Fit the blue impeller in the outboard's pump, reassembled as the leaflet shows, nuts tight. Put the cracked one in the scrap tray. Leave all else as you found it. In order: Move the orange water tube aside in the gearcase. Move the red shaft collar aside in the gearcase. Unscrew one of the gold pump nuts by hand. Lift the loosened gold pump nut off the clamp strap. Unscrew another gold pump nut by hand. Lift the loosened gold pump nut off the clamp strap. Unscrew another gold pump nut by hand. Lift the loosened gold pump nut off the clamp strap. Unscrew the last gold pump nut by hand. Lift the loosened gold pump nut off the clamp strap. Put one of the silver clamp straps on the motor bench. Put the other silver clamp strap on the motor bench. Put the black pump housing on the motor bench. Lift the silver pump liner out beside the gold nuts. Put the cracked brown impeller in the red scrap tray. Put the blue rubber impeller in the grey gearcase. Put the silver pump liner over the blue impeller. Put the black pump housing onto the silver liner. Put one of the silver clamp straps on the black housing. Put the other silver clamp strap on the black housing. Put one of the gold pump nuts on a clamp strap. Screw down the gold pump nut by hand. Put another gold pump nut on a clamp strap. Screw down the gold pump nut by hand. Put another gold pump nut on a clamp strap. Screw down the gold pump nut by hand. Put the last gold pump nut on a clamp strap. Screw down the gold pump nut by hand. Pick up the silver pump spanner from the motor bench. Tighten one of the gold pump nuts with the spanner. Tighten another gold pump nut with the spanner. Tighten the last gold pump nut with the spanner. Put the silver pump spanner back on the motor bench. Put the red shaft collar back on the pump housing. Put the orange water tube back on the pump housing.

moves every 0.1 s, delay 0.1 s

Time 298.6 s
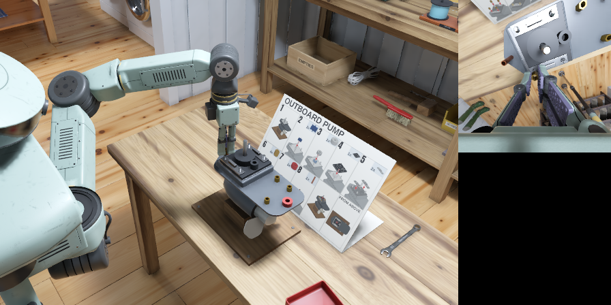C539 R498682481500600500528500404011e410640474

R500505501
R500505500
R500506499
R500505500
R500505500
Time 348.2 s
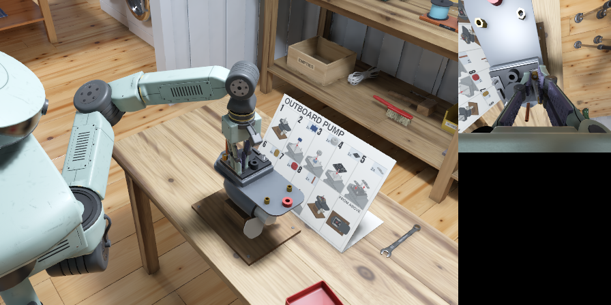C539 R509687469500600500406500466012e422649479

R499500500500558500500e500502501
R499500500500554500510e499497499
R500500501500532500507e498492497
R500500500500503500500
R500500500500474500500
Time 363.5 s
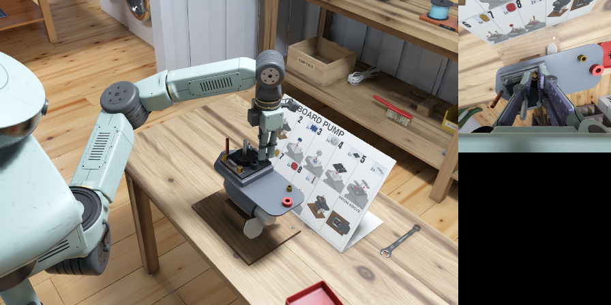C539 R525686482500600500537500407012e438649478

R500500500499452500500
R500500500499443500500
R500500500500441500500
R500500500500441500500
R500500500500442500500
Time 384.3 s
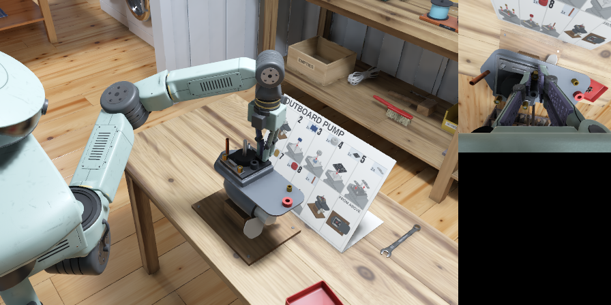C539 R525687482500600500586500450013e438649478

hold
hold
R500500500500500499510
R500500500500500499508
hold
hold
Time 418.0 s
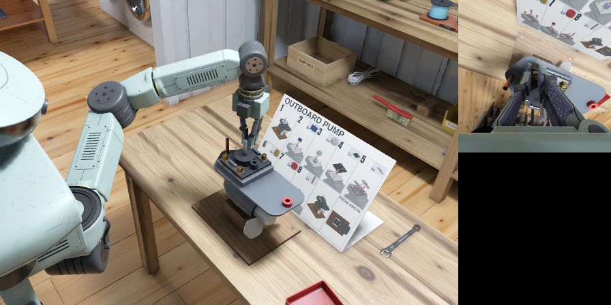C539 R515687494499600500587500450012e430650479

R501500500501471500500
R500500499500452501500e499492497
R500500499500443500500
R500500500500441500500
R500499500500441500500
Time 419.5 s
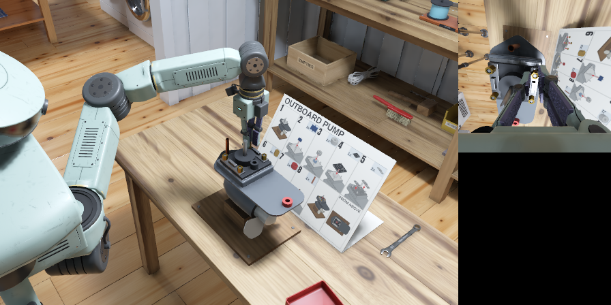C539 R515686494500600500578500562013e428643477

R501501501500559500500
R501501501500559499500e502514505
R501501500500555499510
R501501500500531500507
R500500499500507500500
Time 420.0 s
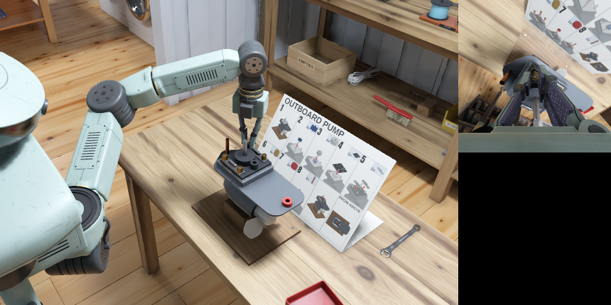C539 R515686494500600500595500470013e429650479

R500500500500490500500
R500500500500483500500
R500500500500481500500
R500500500500481500500
R500500500500480500500
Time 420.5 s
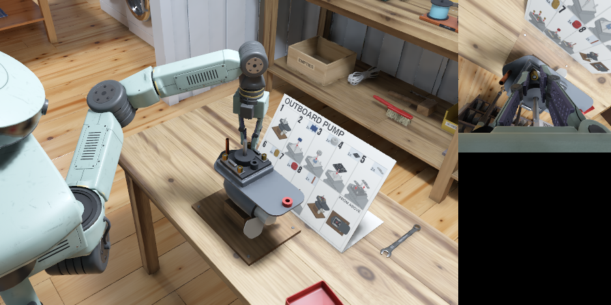C539 R515687494500600500596500473019e429649479

R500500500500478500500
R500500500500464500500e499496499
R500499500500450500500
R500500499500443500500
R500500499500442500500
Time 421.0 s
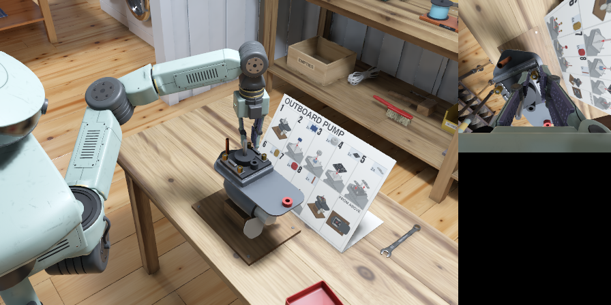C539 R515687494500600500594500533019e429646478

R500499500500441500500
R500500501500446500481
R500500500500469500500
R500500500500497500500
R500500500500527500500
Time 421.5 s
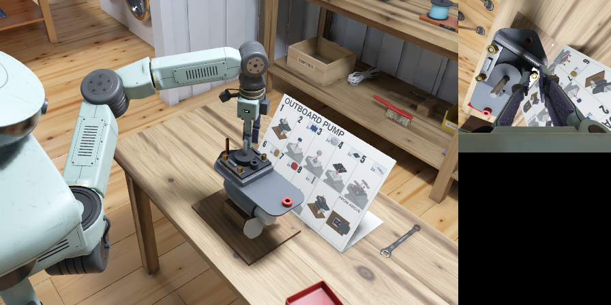C539 R515687494500600500529500596014e428639475

R500500501500549500500
R500500500500557499500e501517507
R501500500500559499500
R501500500500560500500
R501500500500560500500
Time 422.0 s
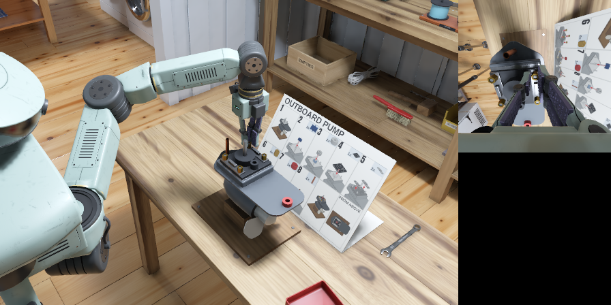C539 R515687494500600500590500544012e428645478

R501500501500559499500
R501500500500555499500
R501500500500534500500
R501500499500513500500
hold
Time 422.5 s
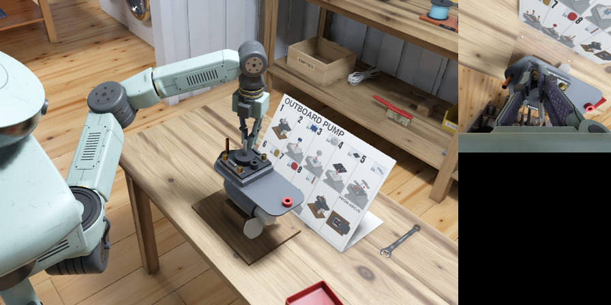C539 R515686494499600500588500452012e430650479

hold
R501500500500496500510
R501500500500490500507
R501500500500471499500
R500500500500452499500
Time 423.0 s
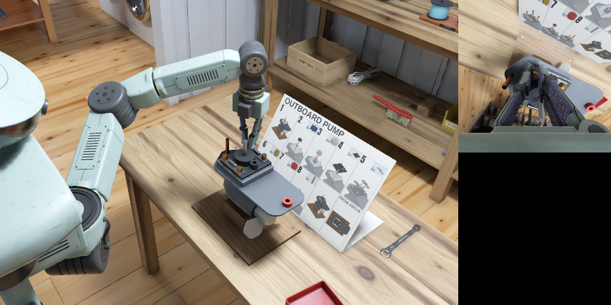C539 R515686494499600500589501454013e430650479

R499500500500442500500
R500500499500442500500e499491497
R500500500500442500500
R500500500500442500500
R500499500500441500500
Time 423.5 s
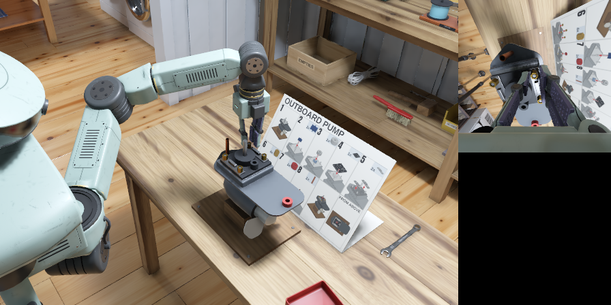C539 R515687494500600500585500552019e428645477

R500500500500446500481
R500500500500469500500
R500500500500497500500
R500500501500526500500
R500500501500548500500
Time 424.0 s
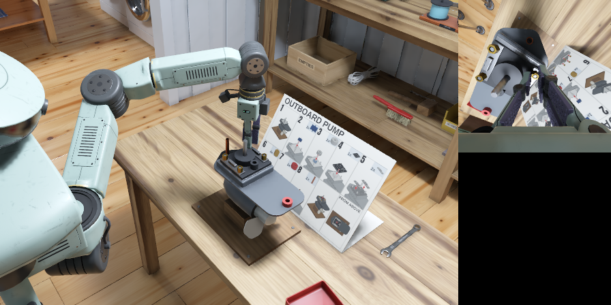C539 R515687494500600500532500595012e428640475

R500500501500558499500
R500500500500560499500
R501500500500560500500e503516506
R501500500500558500500
R501500500500543500500
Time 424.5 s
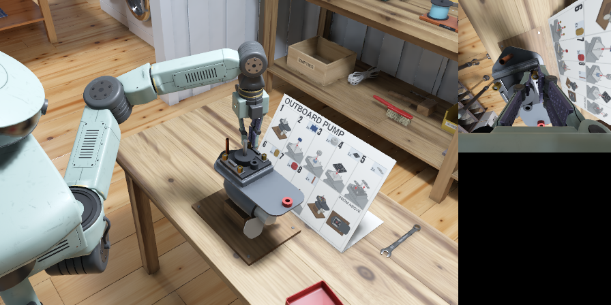C539 R515687494500600500597500523013e429647478

R501500500500527500500
R501500500500520500500
R501500500500520499500
R501500500500520499500
R501500500500519500510
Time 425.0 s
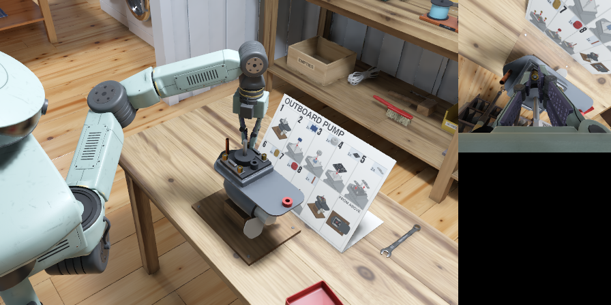C539 R515687494499600500596501470012e429650479

R501500499500511500506
hold
R500501500500498500500
hold
R500500500500498500500
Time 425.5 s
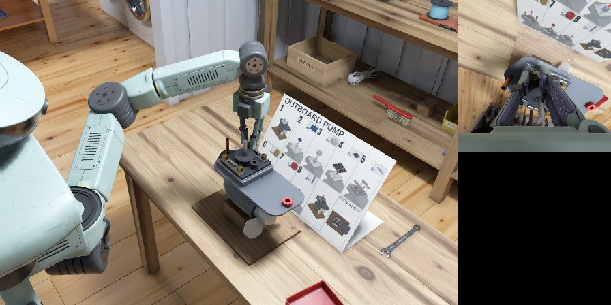C539 R515687494500600500588500452018e430651479

R500500500500493500500
R499500500500474500500
R499500500500453500500
R500499500500443500500
R500500500500441500500
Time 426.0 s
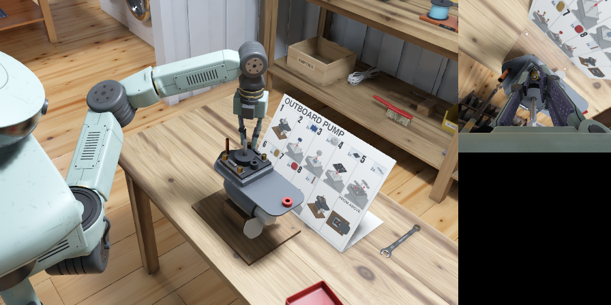C539 R515687494500600500599500489018e429648479

R500500500500441500500e498492497
R500500500500441500500
R500499500500441500500
R500499500500447500481
R500499500500470500500
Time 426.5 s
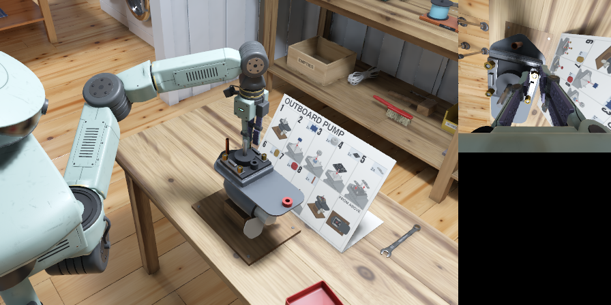C539 R515687494500600500553500585018e428642476

R500500500500498500500
R500500500500526500500
R500500501500548499500
R500500501500558499500
R500501500500560500500
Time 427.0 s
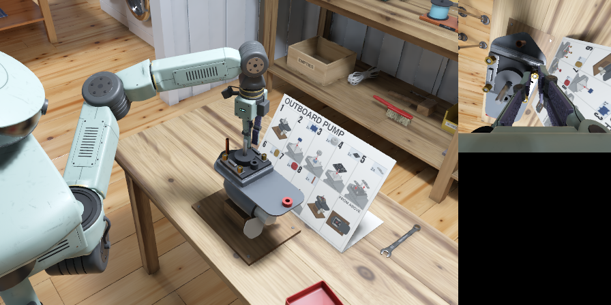C539 R515686494500600500562500579012e428642476

R501501500500560500500
R501501500500560500500
R501501501500559500500
R501501500500554500500
R501501500500535499500
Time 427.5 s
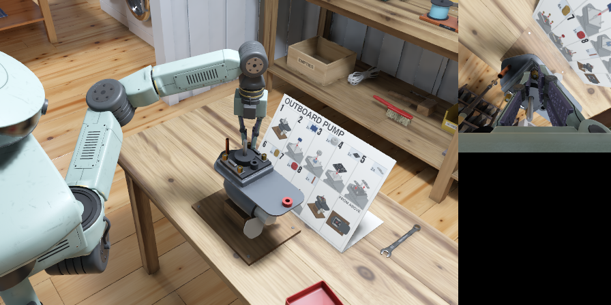C539 R515686494499600500598501479012e429649479

hold
R501500500500502500500
hold
hold
R501500500500497499510
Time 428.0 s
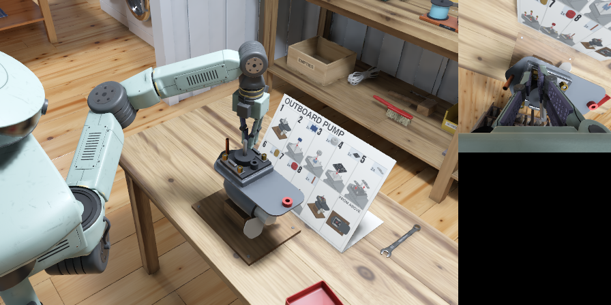C539 R515687494499600500587501450012e430650479

R501500500500490499507e500502501
R501500499500471500500
R500501499500452500500
R499500500500444500500
R500500500500441500500
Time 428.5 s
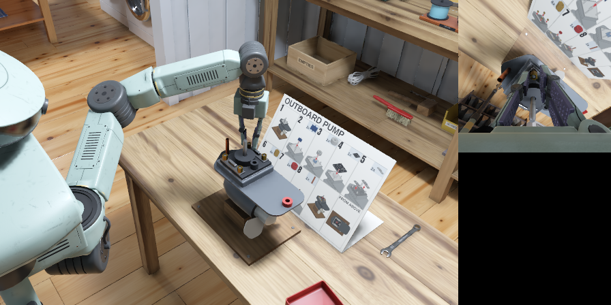C539 R515687494500600500599500489019e429649479

R500500500500440500500
R500499500500441500500
R500499500500441500500
R500500500500446500481e499491496
R500500500500469500500
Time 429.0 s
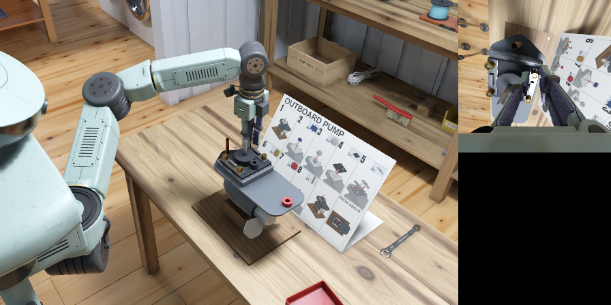C539 R515687494500600500554500584019e428641476

R500500500500497499500
R500500500500526499500
R500500501500548500500
R500500501500557500500
R500500500500559500500
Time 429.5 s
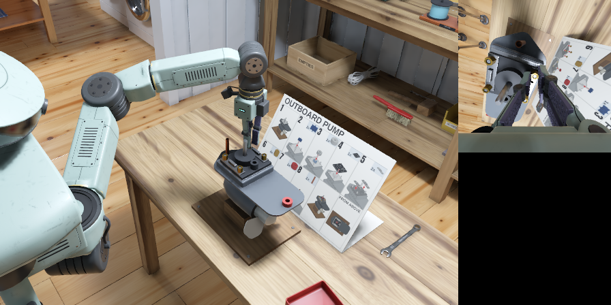C539 R515687494500600500562500578012e428643477

R501500500500558500500
R501500500500556500500
R501500500500544500500
R501500500500527499500
R501500500500521499500
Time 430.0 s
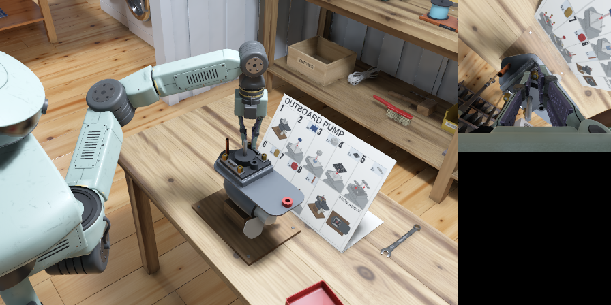C539 R515686494499600500599501489012e429648479

R501500500500520500500
R501500500500520500500
R501500499500519500500
R501500499500512500500
hold
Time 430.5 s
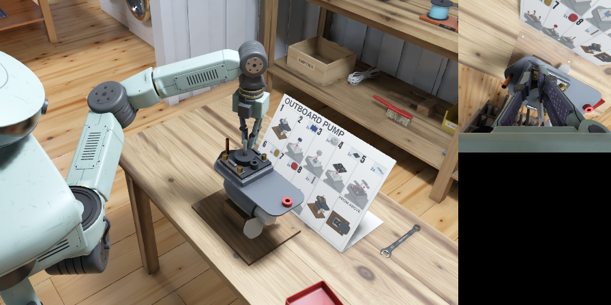C539 R515687494499600500588501453012e430650479

hold
R501500500500500499510
R501500500500500499508
hold
hold
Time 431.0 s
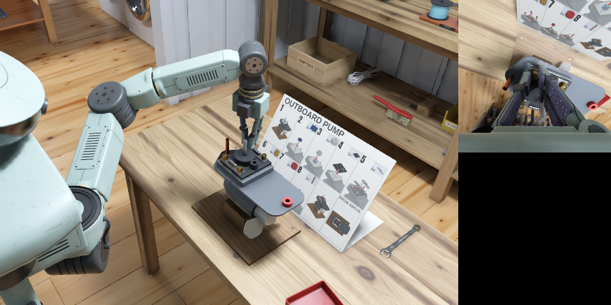C539 R515686494500600500587500450017e429650479

hold
hold
R500492500
R501482500
R506474503
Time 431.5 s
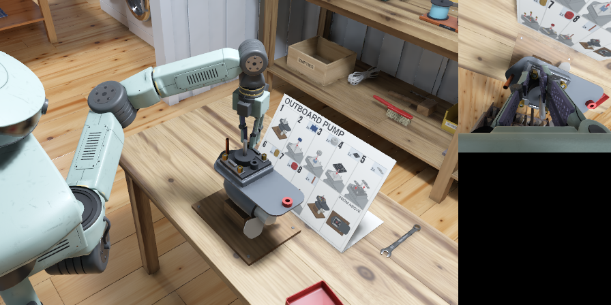C539 R515685494500600500587500450020e430650479

R511471507
R516470510
R518473511
R517480510
R513487508
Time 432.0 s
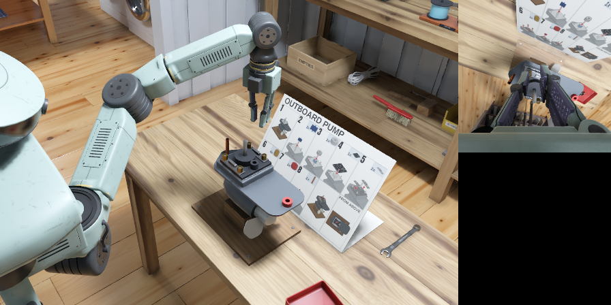C539 R521670498500600500587500450020e441642475

R507494505
hold
hold
hold
B500499500
B501496500
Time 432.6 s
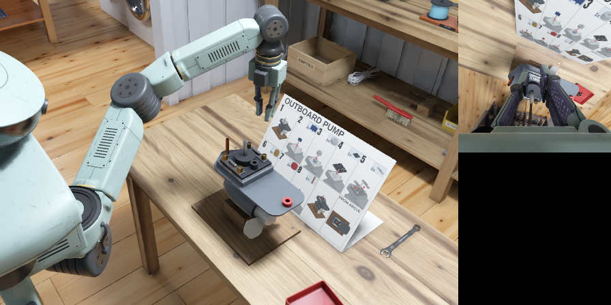C539 R525667501500600500587500450020e446641473

B503491500
B505485500
B506480500
B507476500
B509472500
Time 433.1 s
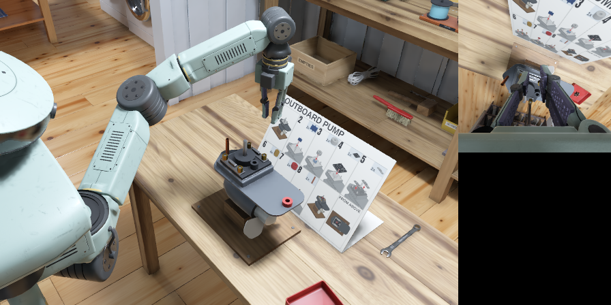C539 R530667497500600500587500450020e451641469

B510469500
B511466500
B512463500
B513460500
B513458500
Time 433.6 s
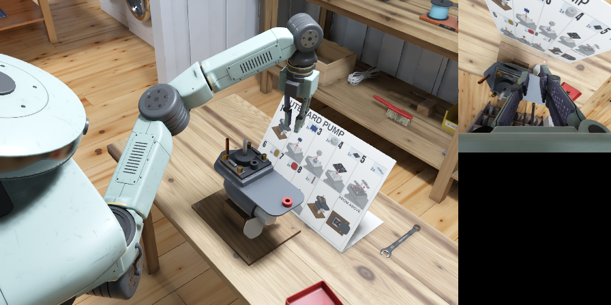C539 R545667487500600500587500450020e466641459

B513457500
B513457500
B513458500
B513459501
B513459501
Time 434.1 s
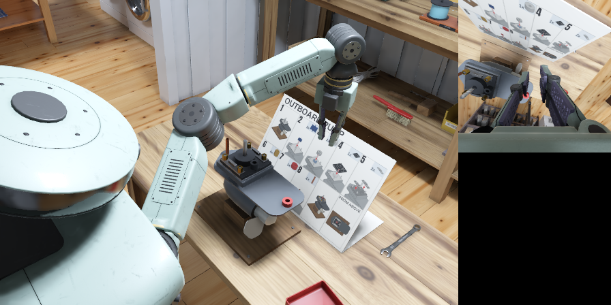C539 R565667473500600500587500450020e486641445

B513461500
B512463499
B511466500
B509470500
B508474500
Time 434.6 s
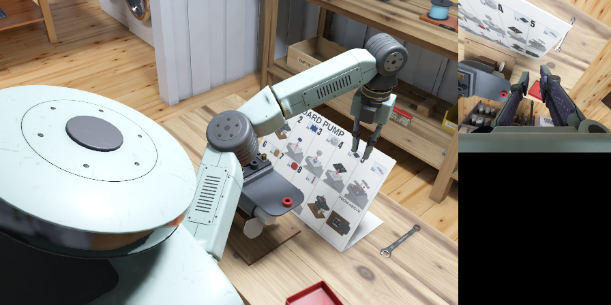C539 R583667461500600500587500450020e505641433

B507478500
B506482500
B504487500
B502491500
hold
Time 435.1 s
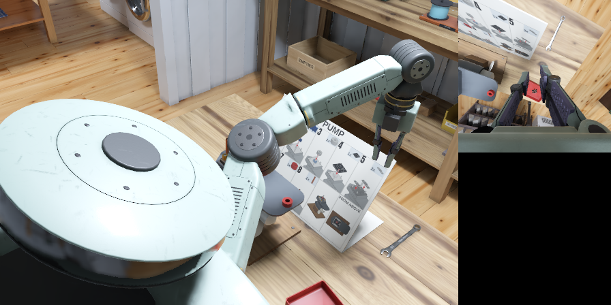C539 R593667454500600500587500450020e514641426

hold
hold
hold
hold
R503505499500508500506
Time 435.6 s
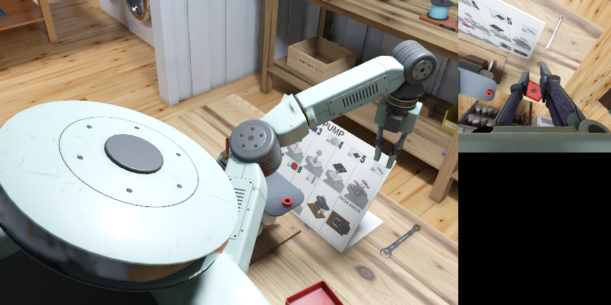C539 R594667454500600500587500450020e515641426

R507512498500518500500
R510520497500528500500
R512525496500536500500
R515531497500544500500
R516535498500549500500
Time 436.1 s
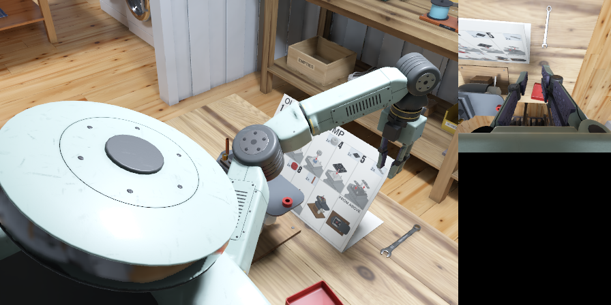C539 R598675452500600500561500420026e517645427

R516538498500552500500e508518504
R516538499500553500500e508514502
R517539500500554500500e509516501
R516539502500553499500
R515538502500552499500
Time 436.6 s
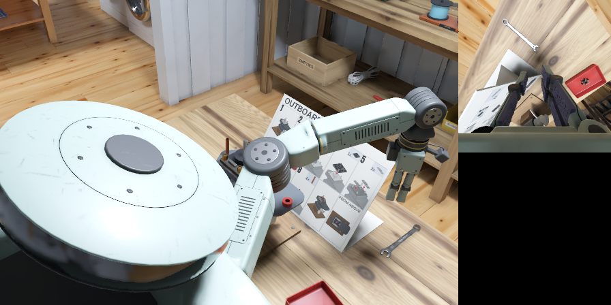C539 R607695452499600500468500405026e522655429

R515538503500553500500
R515539504500554500500
R515539504500553499500
R514538505500553499500
R514539505500554499500
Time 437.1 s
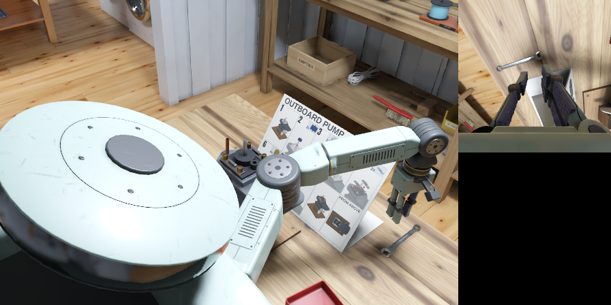C539 R614714453499600500406499466026e529667429

R513536506501550499500
R511534506501547500500
R509529506501540500500
R507523505500532499500
R504515503500522499500
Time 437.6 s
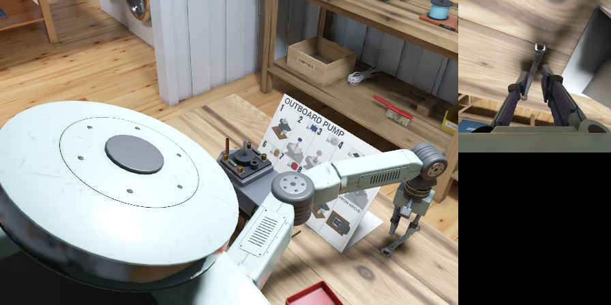C539 R621736457500600500421500562026e537676426

R502510502501514500500
R501505501501507500500
hold
hold
hold
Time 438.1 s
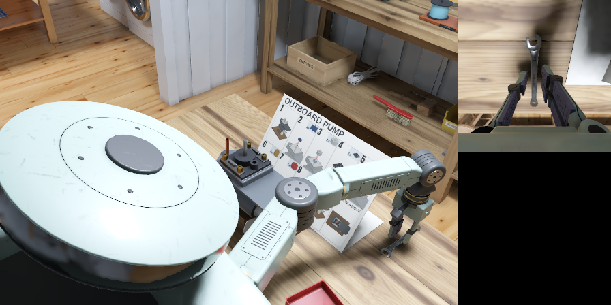C539 R623741458500600500438500579026e538679425

hold
R501506500500501500500
R502513501499502500500
R502516501
R501515500
R500509500
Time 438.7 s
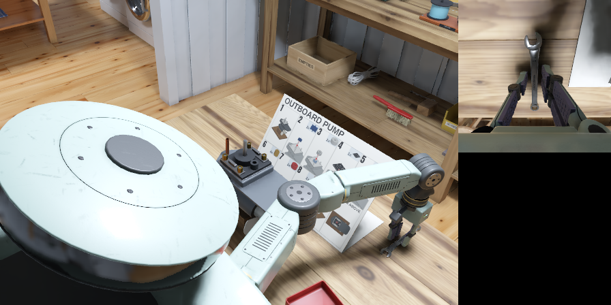C539 R623745458500600499440501580026e540681424

hold
R500501500500500500474
hold
hold
hold
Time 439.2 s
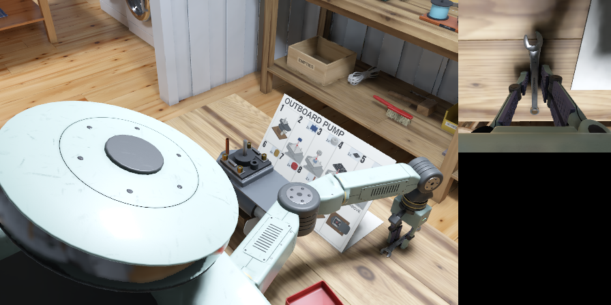C539 R623747458500600500440500580021e540682424

hold
hold
hold
hold
R499490500
R497479498
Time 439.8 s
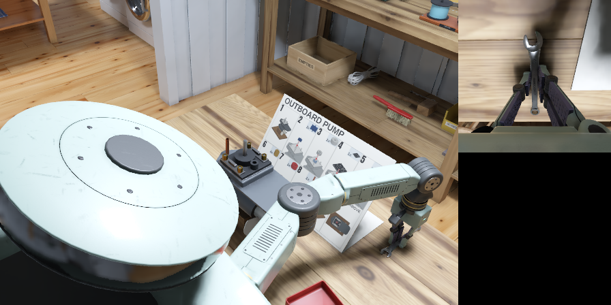C539 R623748458500600500440500580014e540682424

R491468493501500500500
R484463488
R476456484
R470451481
R465450481
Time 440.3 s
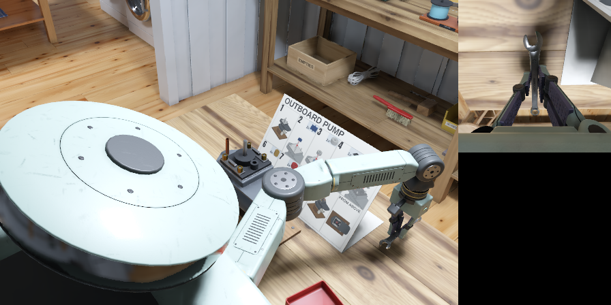C539 R617730453501600501440499580014e529673429

R462450483
R461452485
R460452486
R459452488e464468499
R458452490e463467496
